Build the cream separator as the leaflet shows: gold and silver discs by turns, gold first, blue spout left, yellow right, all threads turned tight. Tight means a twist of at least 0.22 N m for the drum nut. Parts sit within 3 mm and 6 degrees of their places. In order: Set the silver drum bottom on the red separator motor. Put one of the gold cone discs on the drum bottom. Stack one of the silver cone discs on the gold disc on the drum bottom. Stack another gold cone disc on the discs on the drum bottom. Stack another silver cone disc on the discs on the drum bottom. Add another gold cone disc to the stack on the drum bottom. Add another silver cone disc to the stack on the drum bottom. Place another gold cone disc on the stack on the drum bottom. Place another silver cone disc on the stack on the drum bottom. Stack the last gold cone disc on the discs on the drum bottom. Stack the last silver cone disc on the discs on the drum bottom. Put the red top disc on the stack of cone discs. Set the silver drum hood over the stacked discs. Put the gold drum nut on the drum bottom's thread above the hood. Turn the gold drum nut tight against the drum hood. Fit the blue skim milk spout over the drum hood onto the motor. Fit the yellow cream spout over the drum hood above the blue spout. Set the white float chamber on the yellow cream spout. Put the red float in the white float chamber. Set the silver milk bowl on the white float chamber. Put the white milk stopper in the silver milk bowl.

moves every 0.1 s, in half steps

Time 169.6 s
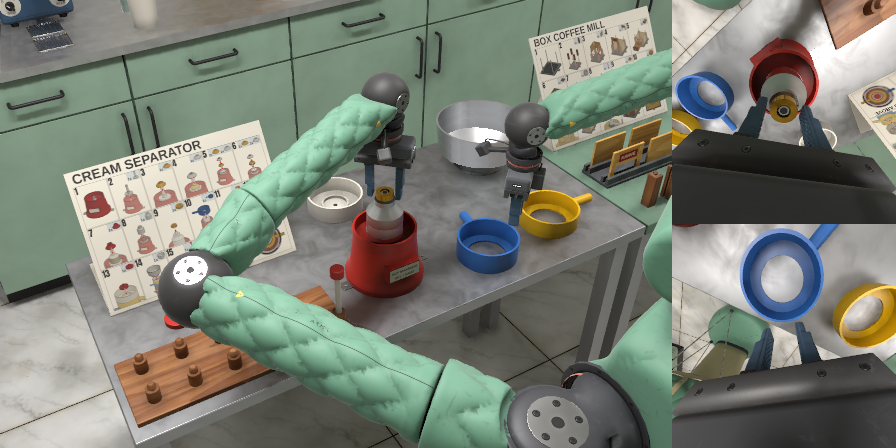C537 R587730554500600500536500593032e709642563 L519710550500600500403500525046e443682454

L501498499500402500500
L500496497500394500500
L500496497500392500500
L500496497500390500500e503484500
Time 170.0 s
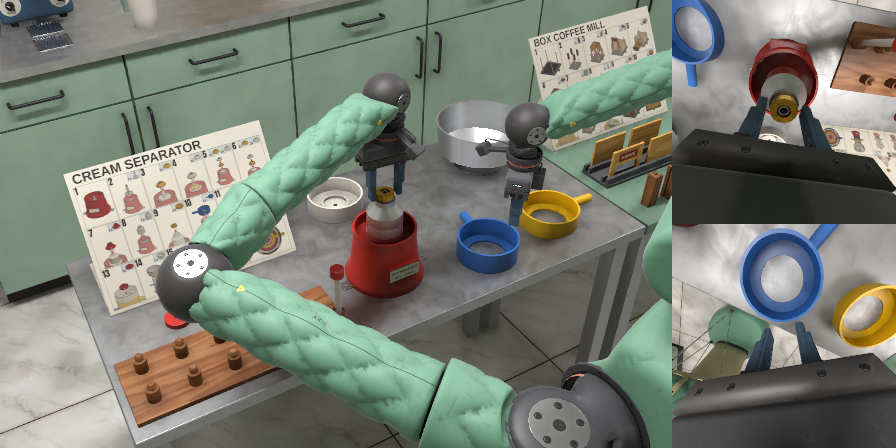C537 R587730554500600500536500593032e709642563 L519710550500600500412499452046e443679453

L500498497501390499500
L500496497501390499500
L501498499500388500500e504486502
L501498499500390500500
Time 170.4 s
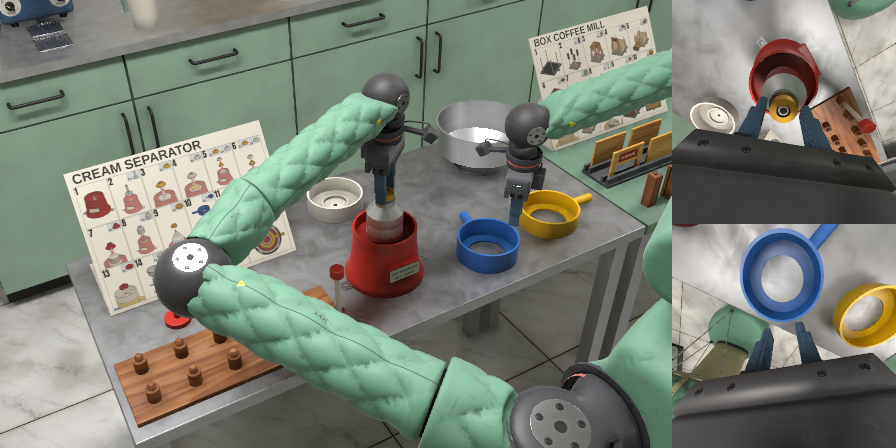C537 R587730554500600500536500593032e709642563 L519710550500600500474500403046e443674452

L501496499500388500500
L500496497500388500500e503486500
L500496497500390500500
L500496497500392500500e506480500
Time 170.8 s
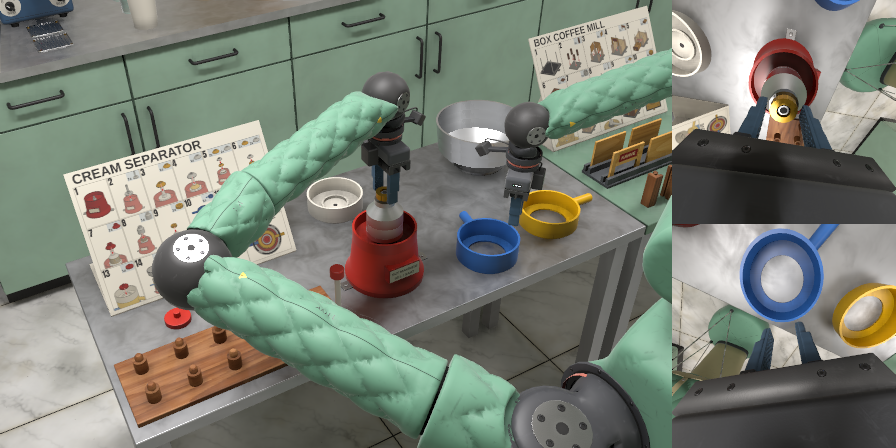C537 R587730554500600500536500593032e709642563 L519709550500600500552500415046e444670450

L500498497500390500500
L500496497501388501500
L500498497501388501500e506480500
L500498497500392500500
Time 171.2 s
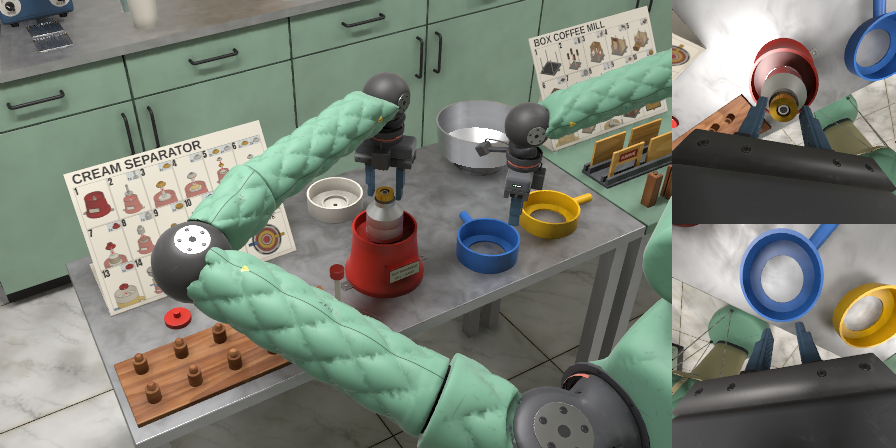C537 R587730554500600500536500593032e709642563 L519710550500600500598500479046e445664449

L501496499500390500500
L500498500500392500500e508480503
L500496500500388500500
L500496497500388500500
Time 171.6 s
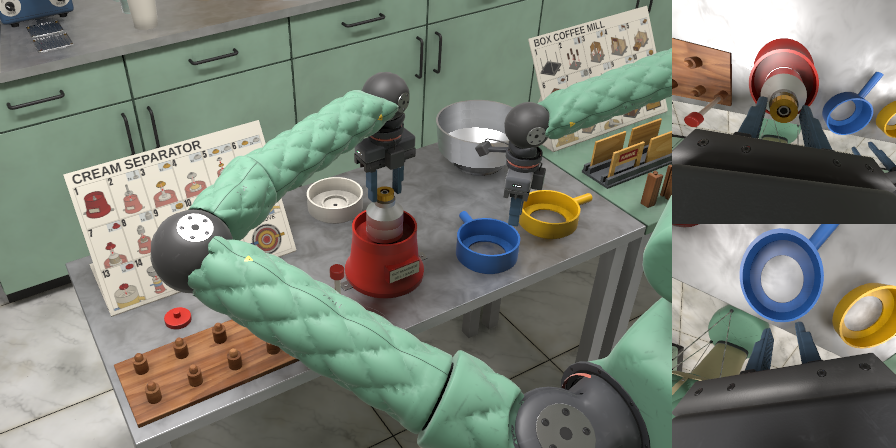C537 R587730554500600500536500593032e709642563 L519710551500600500583500556046e446659447

L500498497501390501500e510478502
L500496497501390501500
L500496497500392500500e513474502
L500498497500390500500
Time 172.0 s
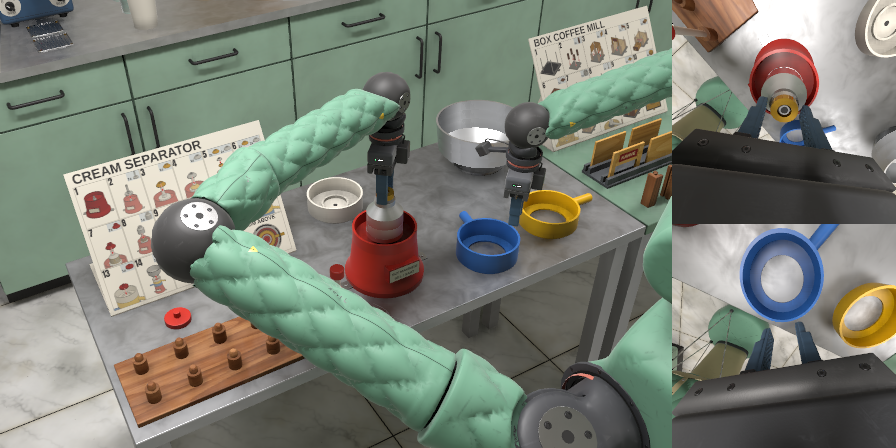C537 R587730554500600500536500593032e709642563 L519710550500600500517500598046e448653446

L500496497500392500500
L500496497500412500500
L500496497500438500500e510484505
L500498497500464500500
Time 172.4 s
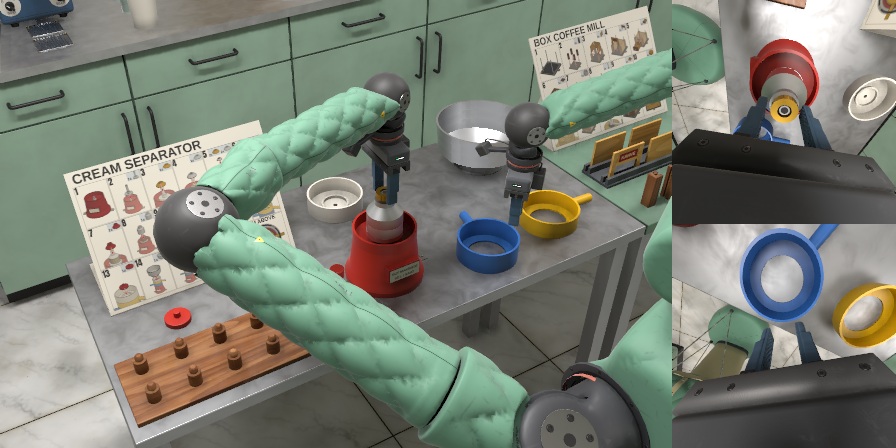C537 R587730554500600500536500593032e709642563 L519710550500600500454500589046e450647445

hold
hold
L500498500500500500460
L501498499500500500460
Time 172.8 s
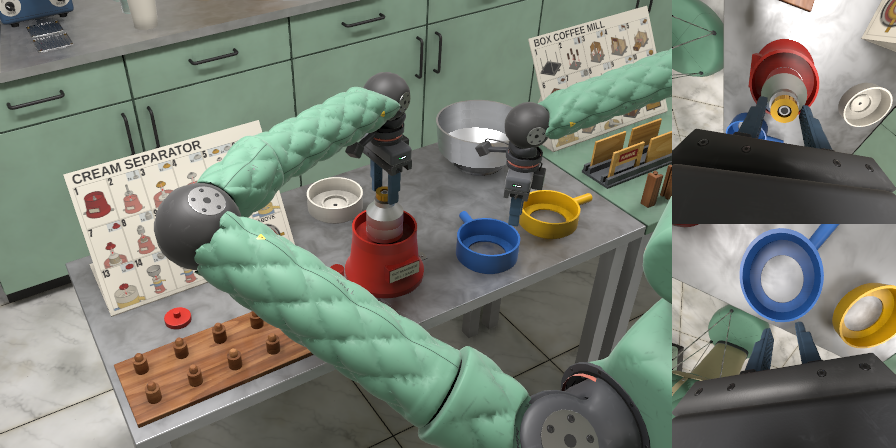C537 R587730554500600500536500593032e709642563 L519710551500600500449500586046e450646445

L500496497501502499460
L500496497501502499460
L500496497500500500490
L500496497500500500490
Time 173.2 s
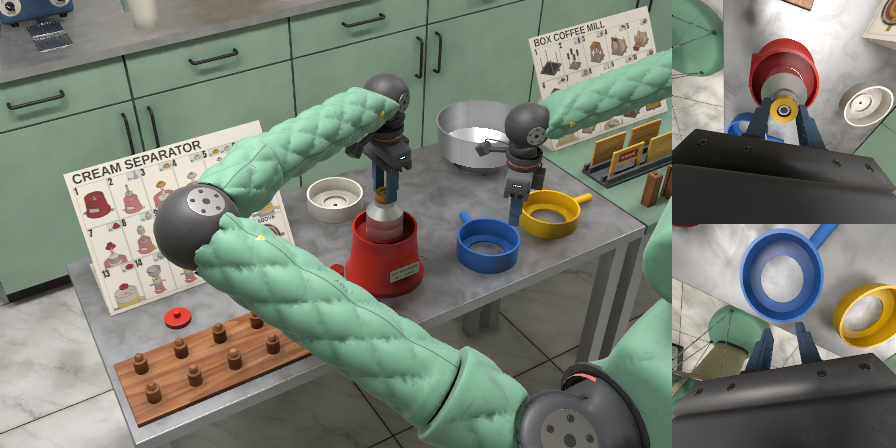C537 R587730554500600500536500593032e709642563 L519710551500600500450500586035e450647445

L500496497500500500490
hold
hold
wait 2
L500496497501522501500
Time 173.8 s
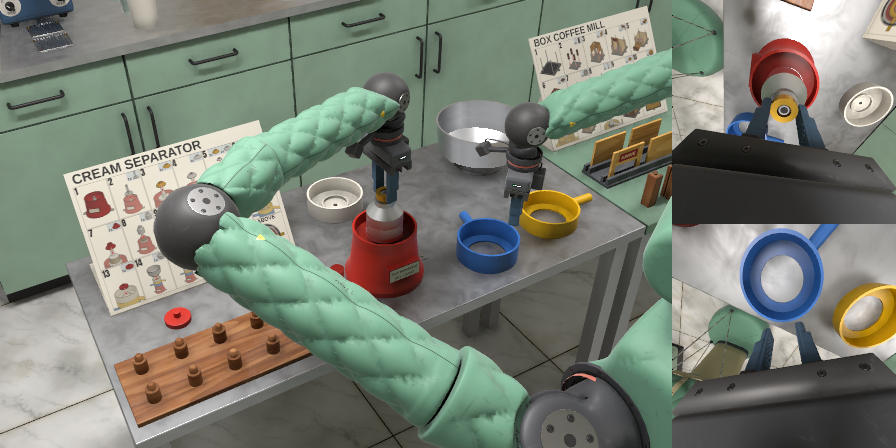C537 R587730554500600500536500593032e709642563 L519710551500600500450500586035e450647445

L500496497501548501500
L500496497500578500500
L500496497500598500500
L500496497500608500500e492534515
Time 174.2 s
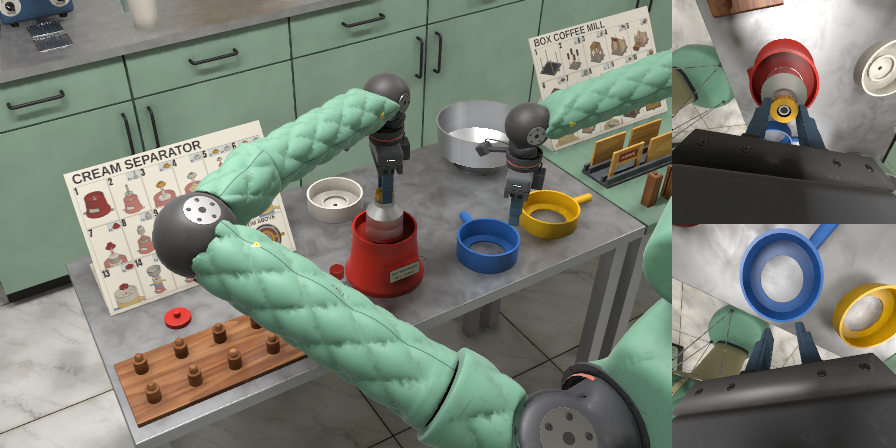C537 R587730554500600500536500593032e709642563 L519710550500600500499500600035e448652446

L500496497500610500500
L500496497500608500500
L501496499500608500500e494532514
L501496499500608500500
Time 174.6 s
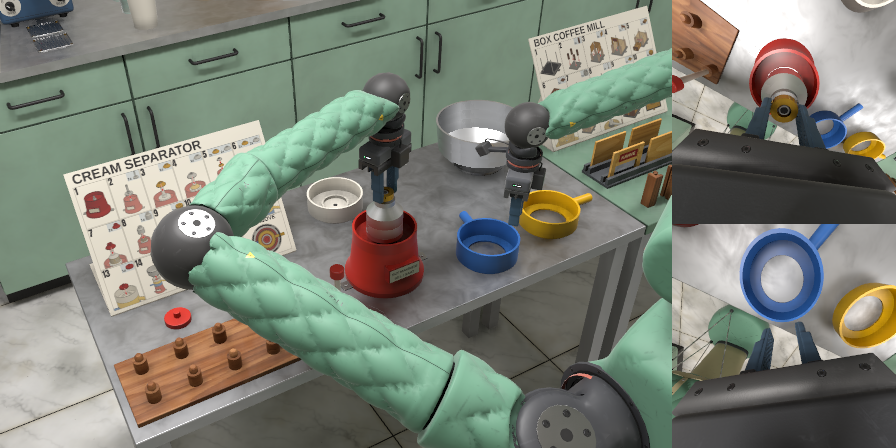C537 R587730554500600500536500593032e709642563 L519710550500600500571500570035e446657447

L501496499501608499500
L500496497500612497500e494536514
L500496497500608497500
L501496499500610500500
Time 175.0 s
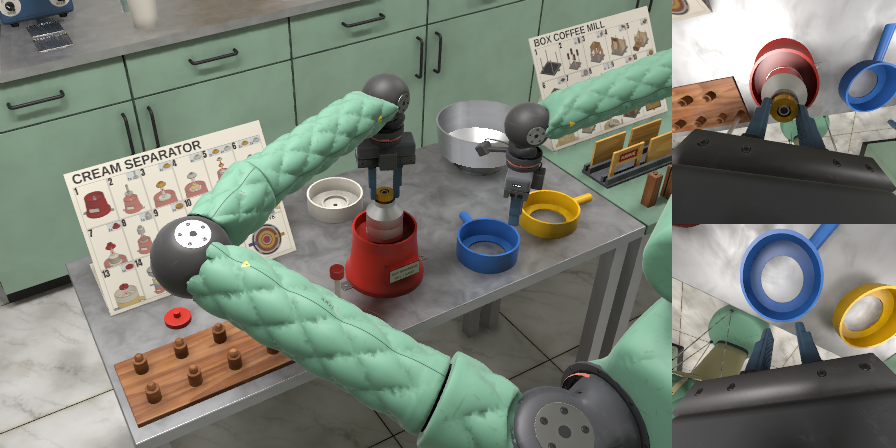C537 R587730554500600500536500593032e709642563 L519710550500600500600500498035e445663448

L501496499500608500500e499532517
L501496499499610499500
L502496496500612497500e499530514
L502496496501610499500
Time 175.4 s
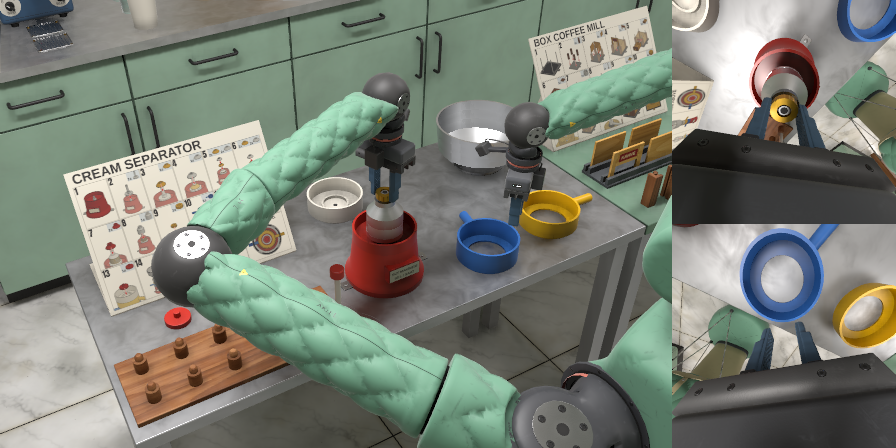C537 R587730554500600500536500593032e709642563 L519710551500600500568500427035e444669450

L502496496500610500500
L501496499499610499500e501528516
L501496499499612499500
L503496497499612499500
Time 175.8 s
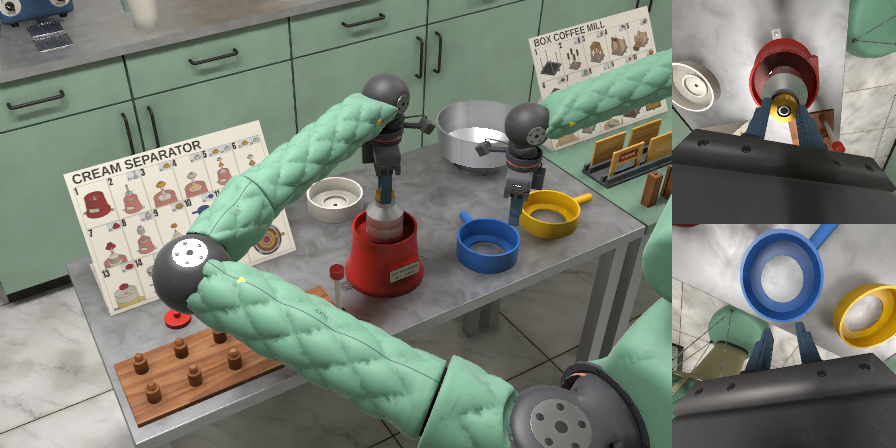C537 R587730554500600500536500593032e709642563 L519710551500600500495500400035e443673451

L502496496500612500500e502524514
L502496496500608500500
L502496496500610500500
L500496497499610501500e503526516
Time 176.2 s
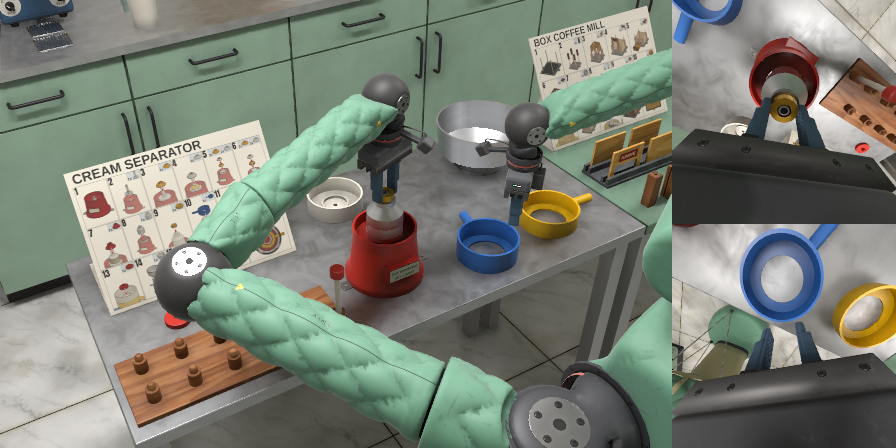C537 R587730554500600500536500593032e709642563 L519710551500600501424500435035e443678452

L500496497499610501500
L500496497499608501500e504518513
L500496497500604500500
L500496497500588500500
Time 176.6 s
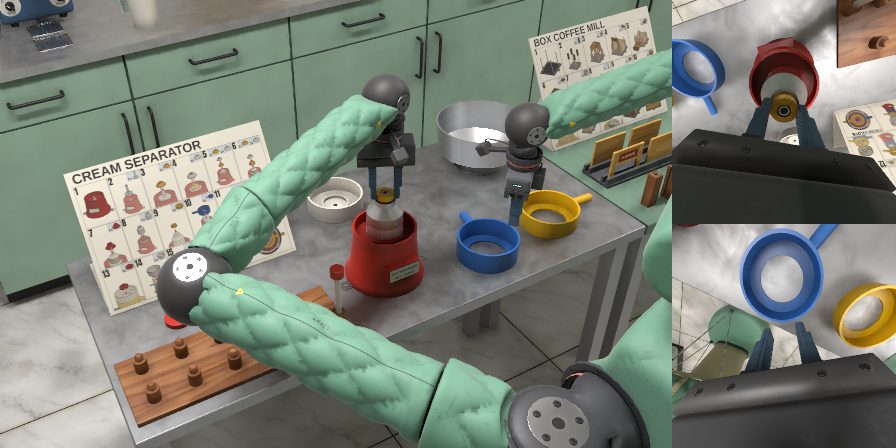C537 R587730554500600500536500593032e709642563 L519710551500600500400500508035e443681453

L500496497500564500500
L500496497499536501500
hold
hold
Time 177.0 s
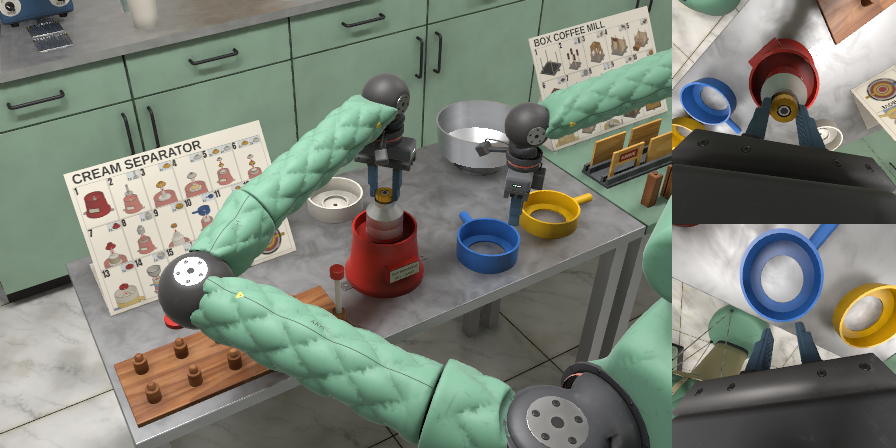C537 R587730554500600500536500593032e709642563 L519710551500600500407500537035e443683454

hold
L500496497500500500511
hold
hold
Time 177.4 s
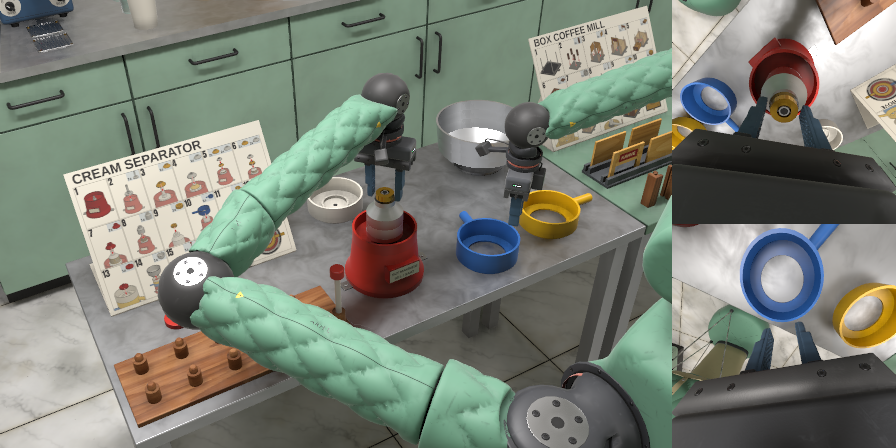C537 R587730554500600500536500593032e709642563 L519710550500600500407500537046e443683454

hold
L500498497500488500500
L500496497500466500500
L500496497500438500500e504492504
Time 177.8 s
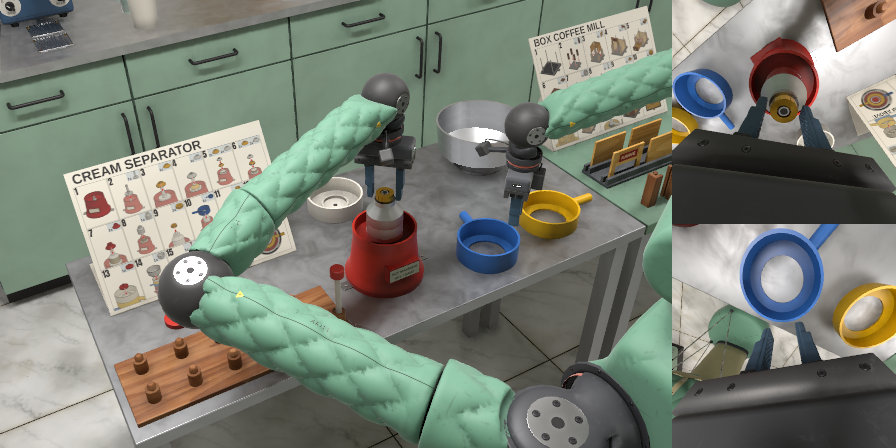C537 R587730554500600500536500593032e709642563 L519710550500600500402500522046e443683454

L501498499500412500500
L501498499500396500500
L500498497500392500500e503486500
L500496497500390500500
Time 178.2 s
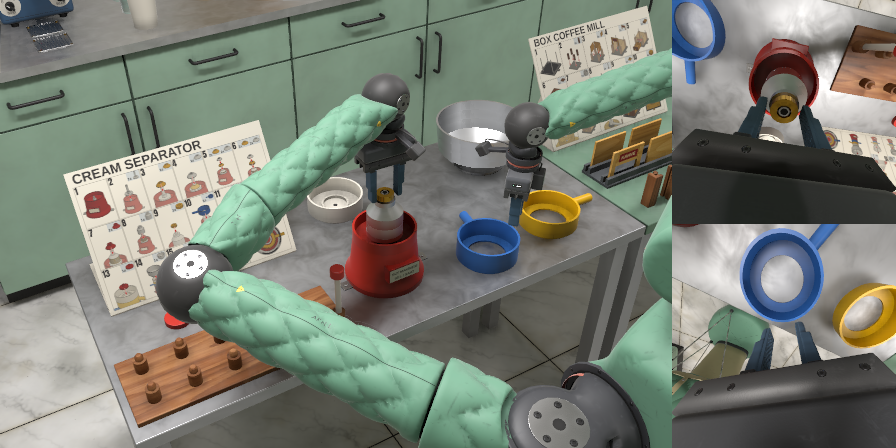C537 R587730554500600500536500593032e709642563 L519710551500600500414500449046e443679453

L500494497501390501500
L500498497500392500500e504486502
L501496499500390500500
L500496497500392500500
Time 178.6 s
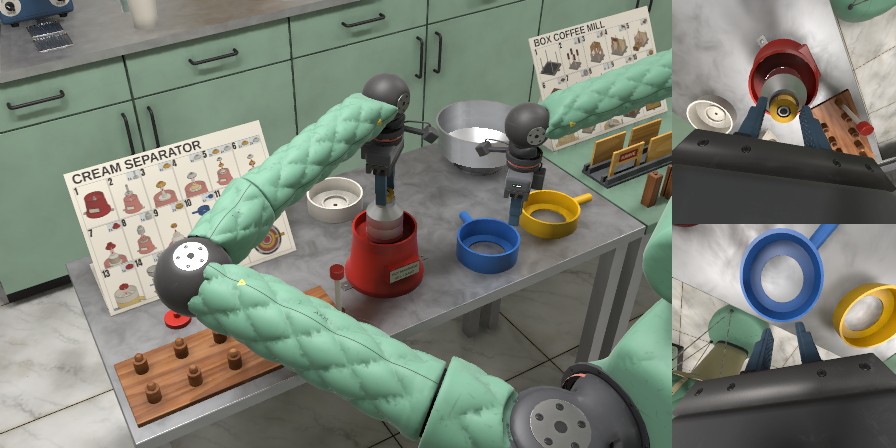C537 R587730554500600500536500593032e709642563 L519710551500600499477499403046e443675452

L500496497500390500500e503486500
L500498497501390501500
L501498499501392501500
L500498497500390500500e504482499
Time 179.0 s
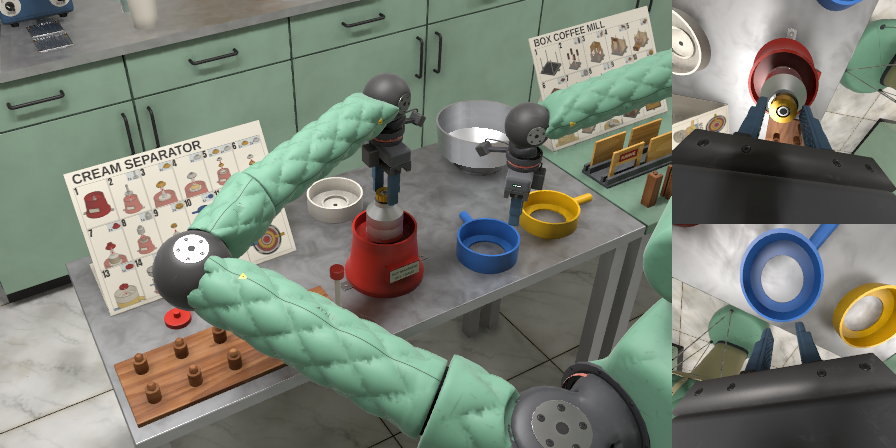C537 R587730554500600500536500593032e709642563 L519710550500600499554500416046e444671451

L499496499501390499500
L500496497503390500500
L500496497500392500500e507480502
L500496497500388500500
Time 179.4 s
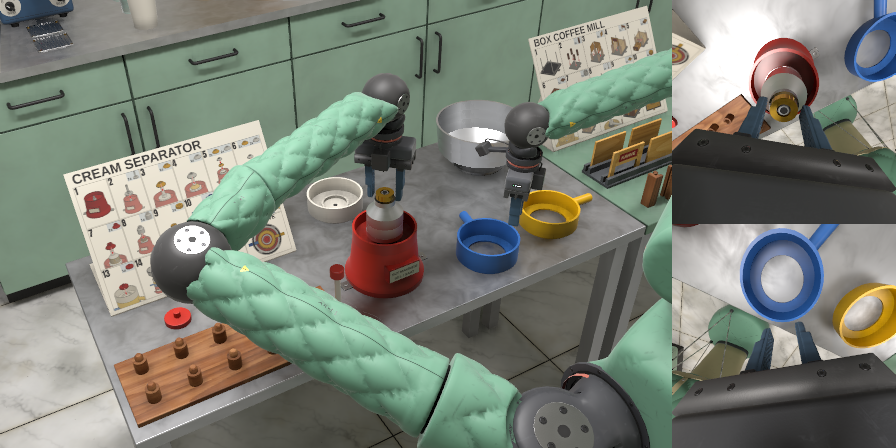C537 R587730554500600500536500593032e709642563 L519710550500600500598500480046e444665449

L501496499500388500500
L501498499500390500500
L500498500500390500500e508480503
L500496497500390500500
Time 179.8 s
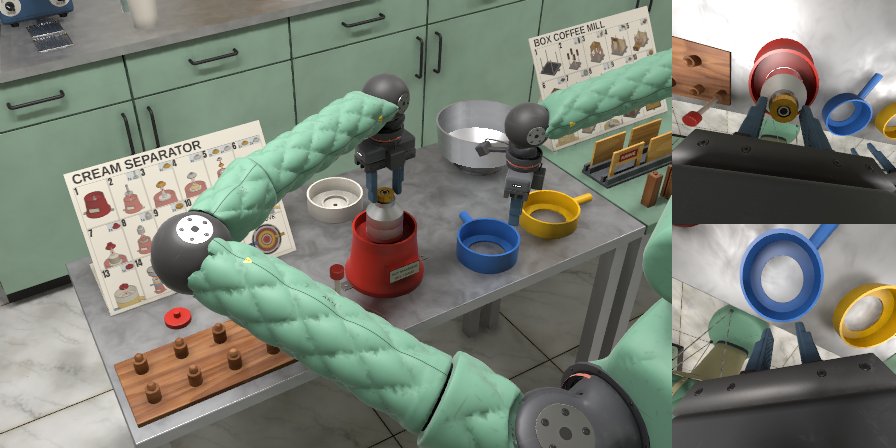C537 R587730554500600500536500593032e709642563 L519710551500600500582500557046e446660448

L500496497500390500500
L500498497500390500500e510476502
L500498497500392500500
L500496497500390500500
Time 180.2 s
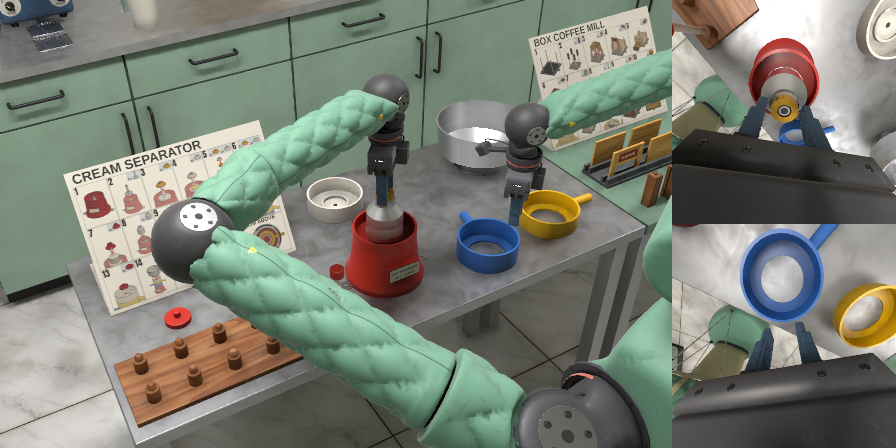C537 R587730554500600500536500593032e709642563 L519710550500600500515500599046e447654446

L501498499500392500500e514474504
L501496499500404500500
L500496497500422500500
L500496497500452500500
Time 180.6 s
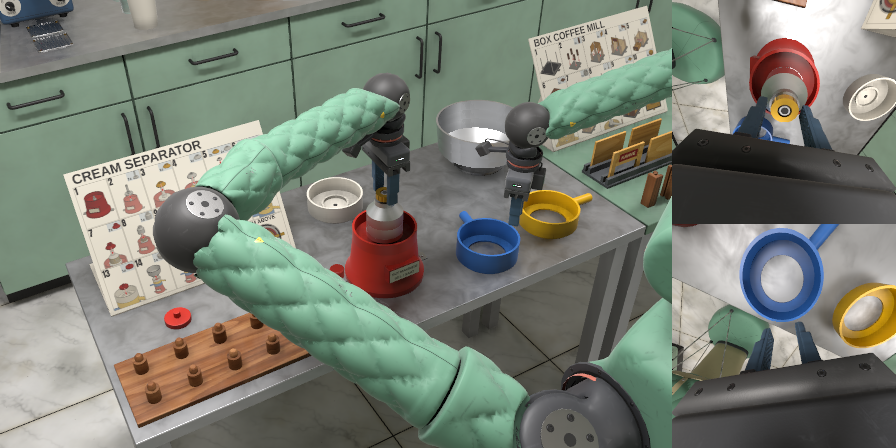C537 R587730554500600500536500593032e709642563 L519710550500600500454500589046e449648445

L499498499500478500500
L499498499
hold
L500496497500502500460
L500496497500500500460
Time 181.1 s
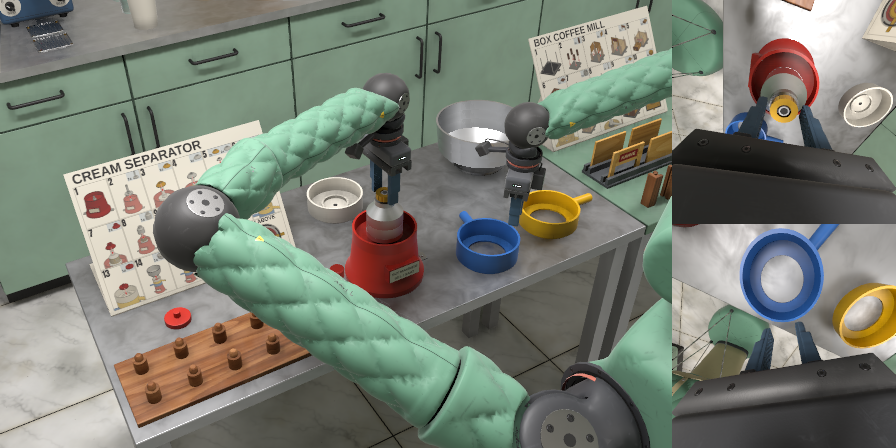C537 R587730554500600500536500593032e709642563 L519710551500600500449500586046e450647445

L500496497500500500460
L500498497500500500460
L500498497501500501490
L500498497501500501490
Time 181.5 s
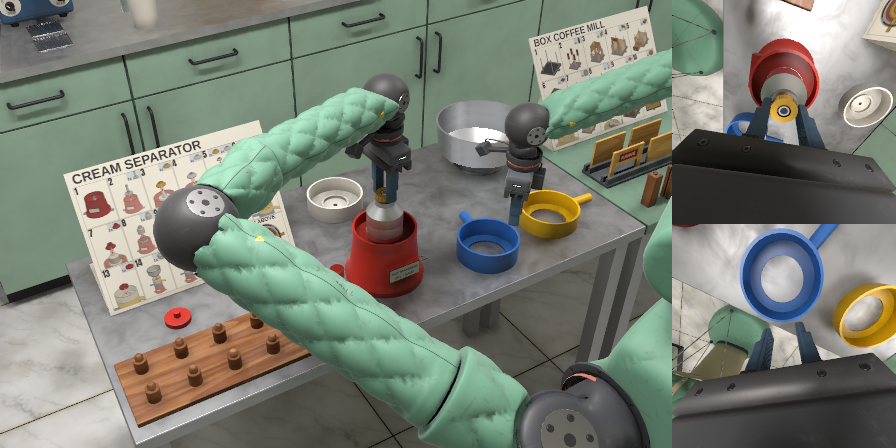C537 R587730554500600500536500593032e709642563 L519710551500600500449500586034e450647445

L500498497500500500490
hold
hold
hold
hold
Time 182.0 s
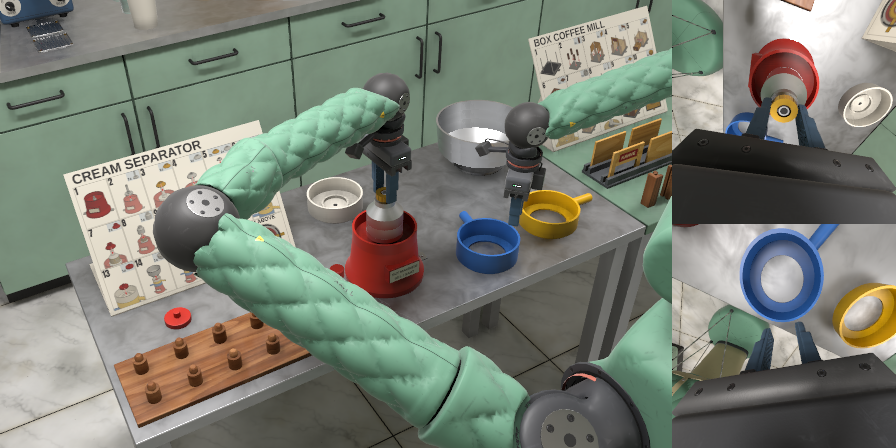C537 R587730554500600500536500593032e709642563 L519710550500600500449500586034e450647445

L500498497500522500500
L500498497500550500500
L501498499500576500500
L501498499500598500500e493532517
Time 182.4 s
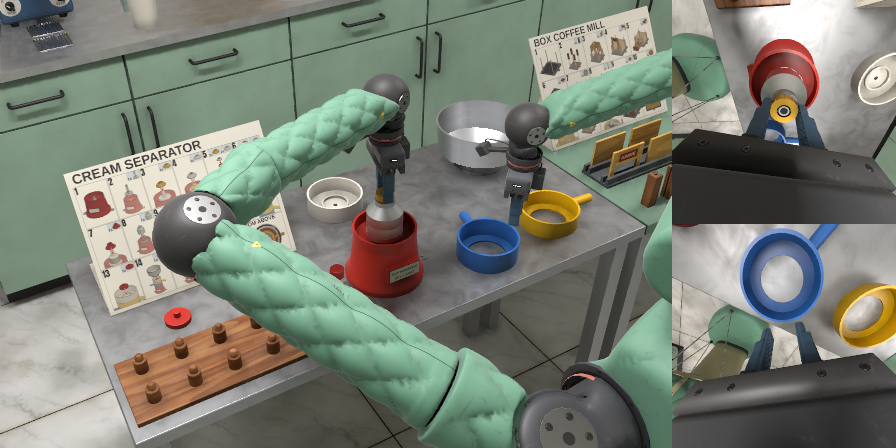C537 R587730554500600500536500593032e709642563 L519710551500600500488500599034e448651445

L500498497500608500500
L500498497500610500500
L500498497500610500500
L503498497500608500500e495532515
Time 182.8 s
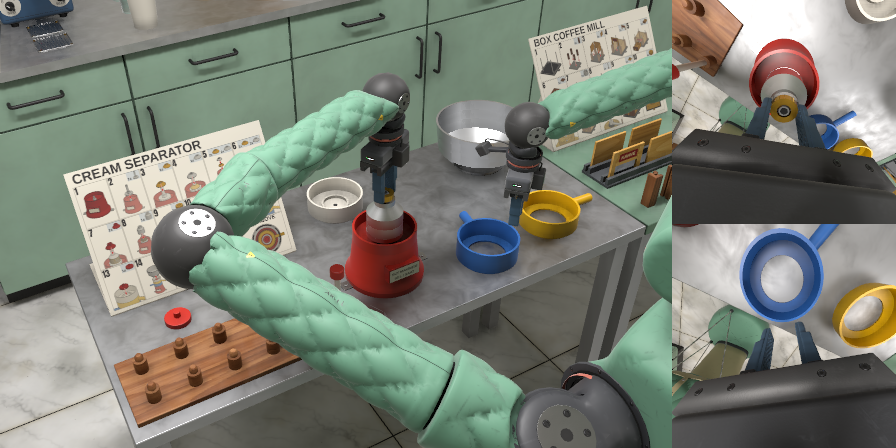C537 R587730554500600500536500593032e709642563 L519710551500600500563500578034e446657447

L502498496501610499500
L502498496501612499500
L500498497499610499500e496530514
L501498499499612499500
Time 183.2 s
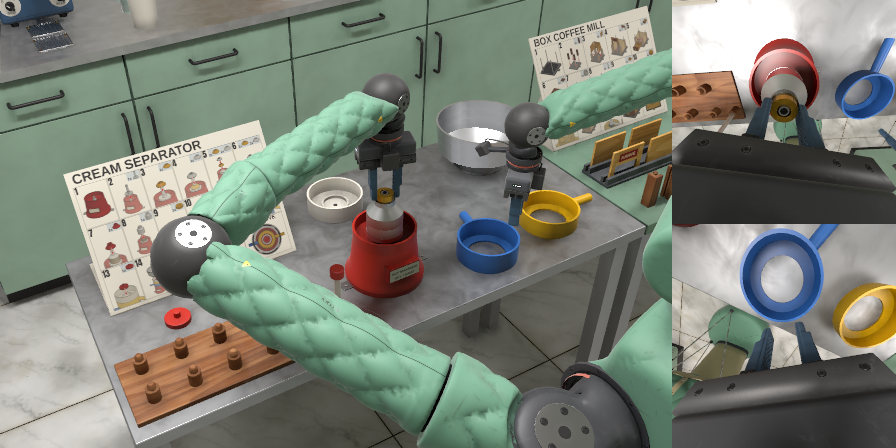C537 R587730554500600500536500593032e709642563 L519710551500600500600500508034e445662448

L501498499500612500500
L502498496500610500500
L500498497500608497500e498530513
L500498497499610499500
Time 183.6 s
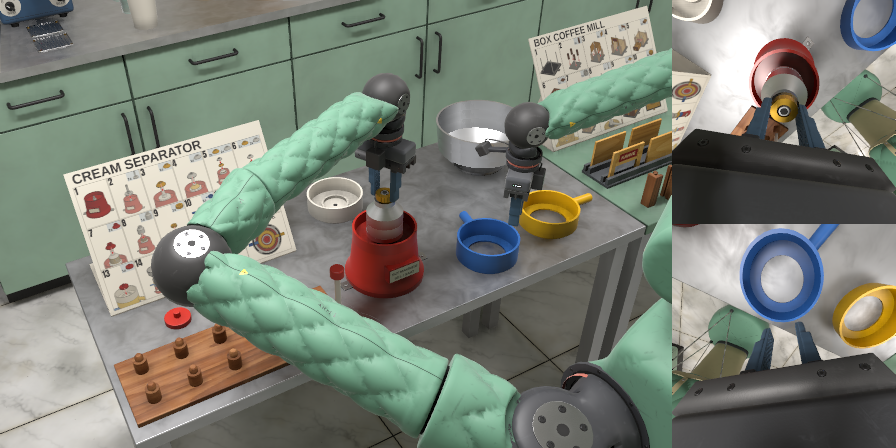C537 R587730554500600500536500593032e709642563 L519710551500600500574500433034e444668450

L502498496500608500500
L502498496500608500500e498528513
L500498497499610499500
L500498497499610499500
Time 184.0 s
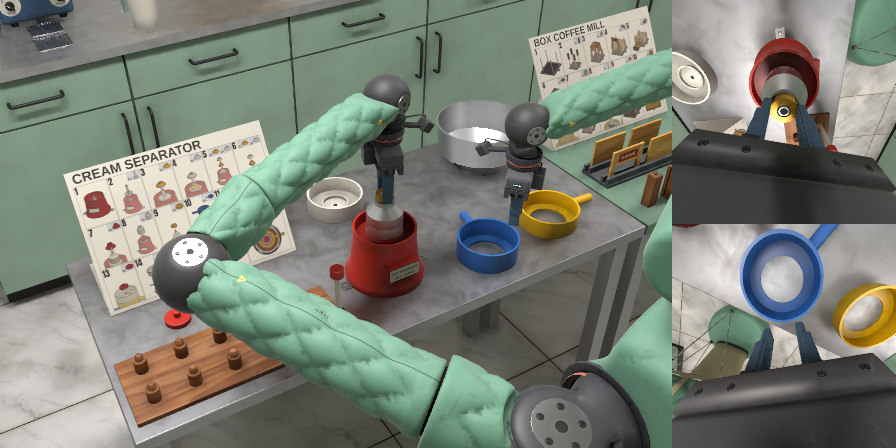C537 R587730554500600500536500593032e709642563 L519710551499600500504500400034e443672451

L500498497499610499500e501528513
L500498497499610499500
L500498497500610500500
L500498497500608500500e502526514
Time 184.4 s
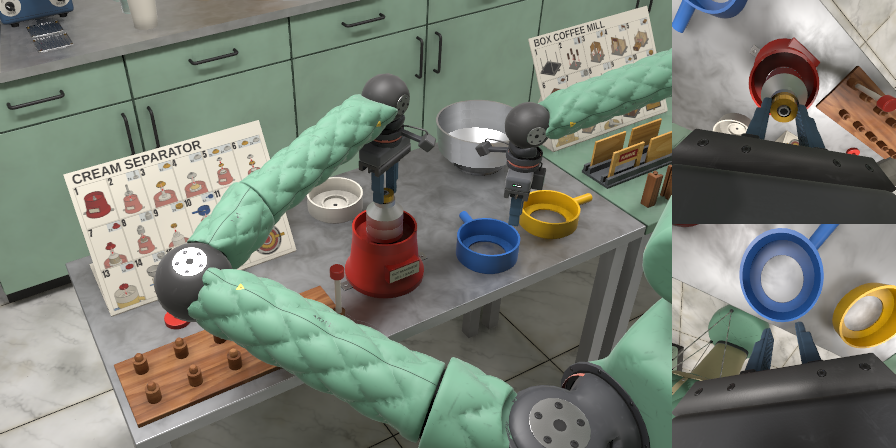C537 R587730554500600500536500593032e709642563 L519710551500600500431500427034e443677452

L500498497500610500500
L500498497500612500500e504520513
L500498497499612501500
L500498497500606500500
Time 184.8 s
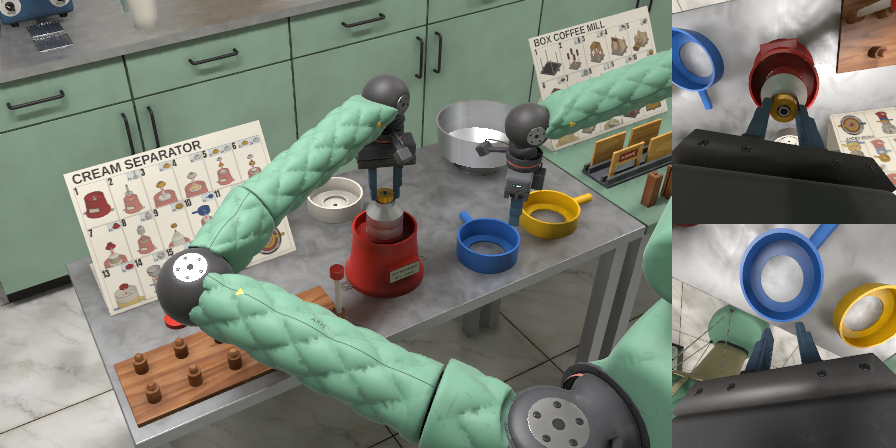C537 R587730554500600500536500593032e709642563 L519710551500600500400500500034e443681453

L500498497500586500500
L500498497500564500500
L500498497500534500500
L500498497500512500500e503502506
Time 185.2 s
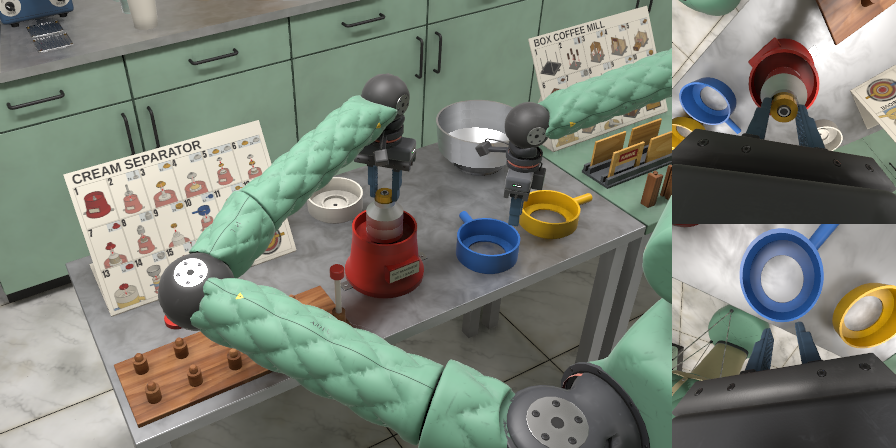C537 R587730554500600500536500593032e709642563 L519710551500600500407500538034e443684454

hold
hold
L500496497500500500511
hold
hold
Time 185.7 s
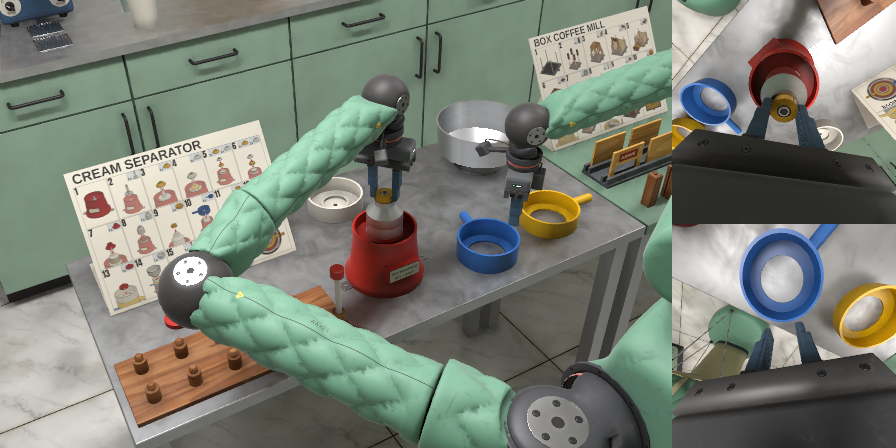C537 R587730554500600500536500593032e709642563 L519710551500600500407500538043e443683454

hold
L501498499500496500500
L501498499500478500500
L500498497500456500500
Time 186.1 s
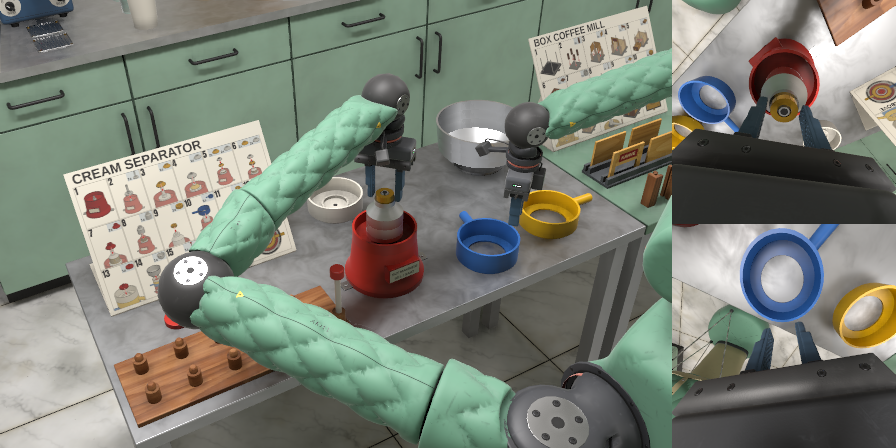C537 R587730554500600500536500593032e709642563 L519710551500600500405500532045e443683454

L500496497500426500500
L500496497500404500500e503486500
L501496499500396500500
L500498497500392500500
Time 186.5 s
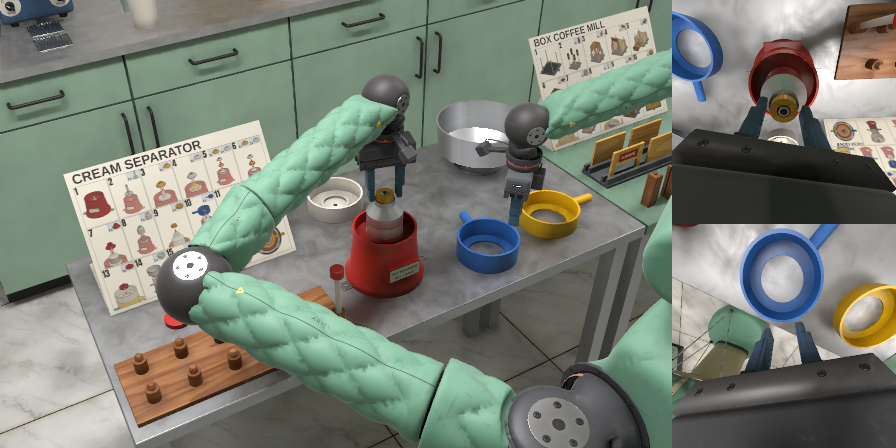C537 R587730554500600500536500593032e709642563 L519710550500600500405500469045e443680453

L500498497500394500500
L500498497500390500500e503484500
L501498499500394500500
L501496499501392501500
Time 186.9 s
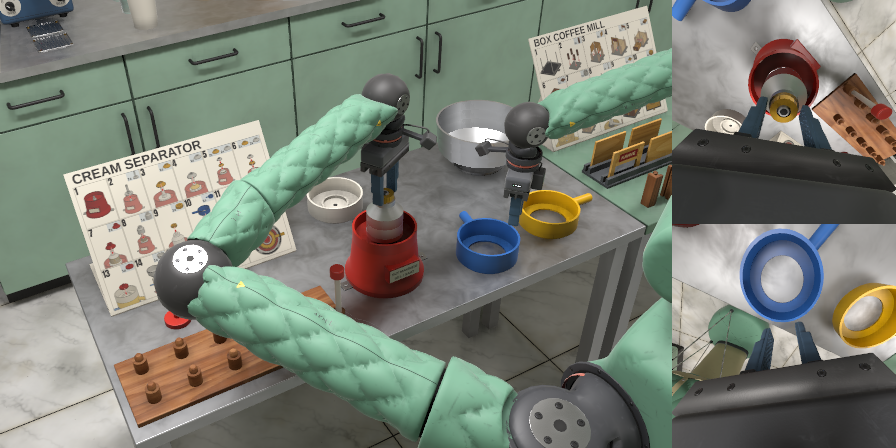C537 R587730554500600500536500593032e709642563 L519710551500600500454500411045e443676452

L500498497500392500500e504488502
L500496497500394500500
L500496497500392500500
L500496497500394500500e504484502
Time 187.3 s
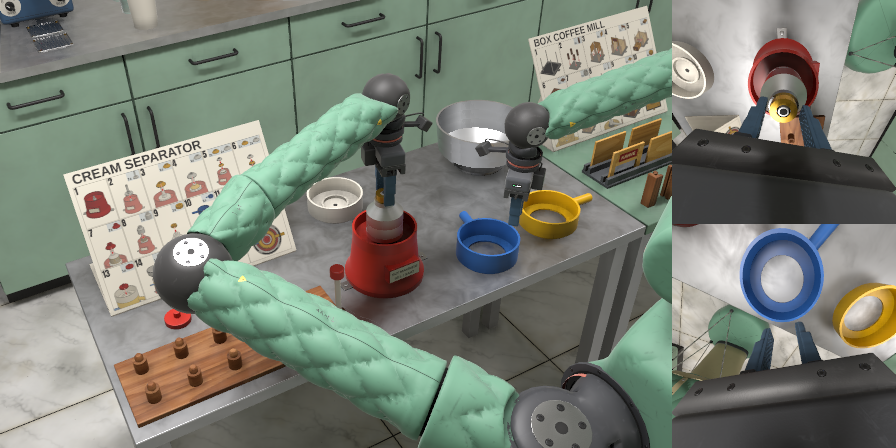C537 R587730554500600500536500593032e709642563 L519710550500600499532499405045e444672451

L500496497501394501500
L500496497501392501500
L501498499501392499500e506484500
L499498499501392499500
